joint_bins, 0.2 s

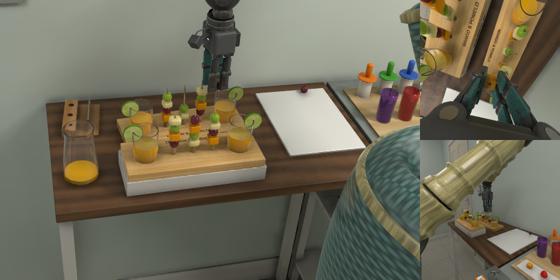R joints 134 26 49 102 -53 -69 -22, 718 -77 160, -1 0 -100, 97 -25 -1, 21. Torso joints 539. Base. Camera -300 770 955, 62 -51 -59, -60 -80 7

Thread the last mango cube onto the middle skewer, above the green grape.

122 115 133 107 134 122 128 35 128 128 128 128
